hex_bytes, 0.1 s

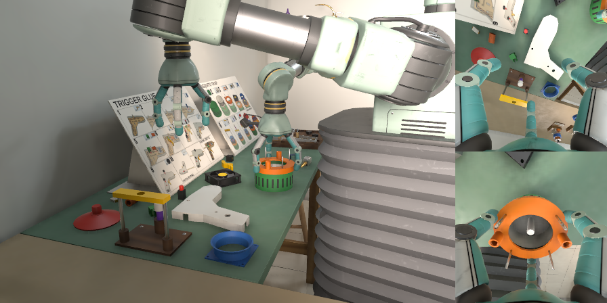R 123 320 1004, -1 100 0, 80 1 60, 111, tips 0 -65 147, 54 32 146, -54 33 146. L -113 164 848, -1 100 0, 85 0 53, 109, tips 0 63 147, 54 -31 147, -54 -31 147. Base. Camera 385, -1 27 96, 100 3 0

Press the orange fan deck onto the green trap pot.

8057FF7CB8008008005318008008008008008008008008008047FE80380080080039B800800800800800800800800800800800800
